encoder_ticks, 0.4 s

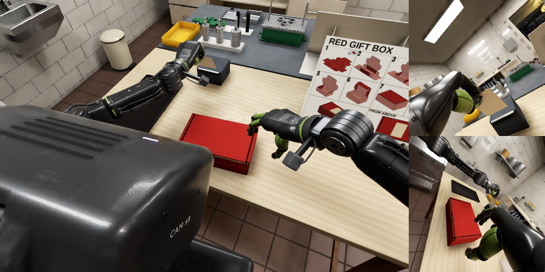R joints 86 64 -73 126 89 -51 9, 422 -119 1056, 14 20 -97, 55 80 25, 67, tips 15 6 124, 23 88 126, 6 88 125, -10 40 66, -22 39 59. L joints 72 32 -71 74 -7 -38 78, 764 175 1051, 76 -2 -65, -65 4 -76, 0, tips 14 -42 123, 21 -52 125, 4 -52 124, -10 -42 56, -22 -41 52. Torso joints 406. Base. Camera 23 -121 1549, 59 25 -77, 32 -94 -5
3021,2773,1221,3483,3058,1466,2151,67,15,6,124,23,88,126,6,88,125,-10,40,66,-22,39,59,2868,2408,1236,2894,1974,1614,2933,0,14,-42,123,21,-52,125,4,-52,124,-10,-42,56,-22,-41,52,406,0,0,2048

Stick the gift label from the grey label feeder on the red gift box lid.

2996,2690,1206,3359,3091,1469,2034,54,15,14,124,23,81,126,6,80,125,-10,40,67,-21,40,59,2822,2435,1238,3136,1945,1396,2944,0,16,-64,113,20,-39,119,5,-41,118,-10,-42,56,-21,-41,51,406,0,0,2048
